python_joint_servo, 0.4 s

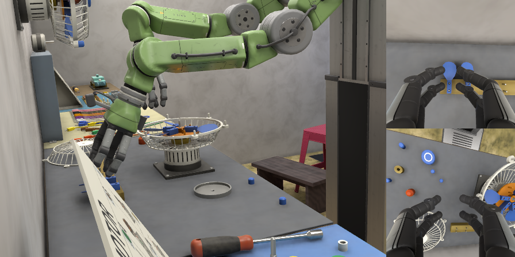R joints 6 -17 67 51 141 133 27, 477 -199 148, -5 17 -98, -17 97 17, 35, tips 18 -26 147, 18 25 147, -18 26 147, -18 -26 147. L joints -9 13 23 54 155 71 -99, 674 125 79, 50 0 -87, 1 -100 0, 21, tips 19 19 146, 18 -19 146, -18 -18 147, -18 19 146. Torso joints 845. Base. Camera 753 1069 355, -29 -93 -22, -95 31 -7
right.servo_j([0.106, -0.298, 1.176, 0.896, 2.454, 2.320, 0.475])
right.gripper.move(0.035)
right.move_thumb(0.018, -0.026, 0.147)
right.move_index(0.018, 0.025, 0.147)
right.move_middle(-0.018, 0.026, 0.147)
right.move_ring(-0.018, -0.026, 0.147)
left.servo_j([-0.155, 0.230, 0.405, 0.937, 2.705, 1.240, -1.721])
left.gripper.move(0.021)
left.move_thumb(0.019, 0.019, 0.146)
left.move_index(0.018, -0.019, 0.146)
left.move_middle(-0.018, -0.018, 0.147)
left.move_ring(-0.018, 0.019, 0.146)
torso.move(0.845)
base.move(0.000, 0.000, 0.000)

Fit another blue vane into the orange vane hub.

right.servo_j([0.282, -0.243, 0.972, 0.930, 2.669, 1.931, 0.247])
left.servo_j([-0.155, 0.229, 0.405, 0.937, 2.706, 1.239, -1.722])
left.gripper.move(0.022)
left.move_index(0.018, -0.019, 0.147)
left.move_middle(-0.018, -0.019, 0.147)
left.move_ring(-0.018, 0.019, 0.147)
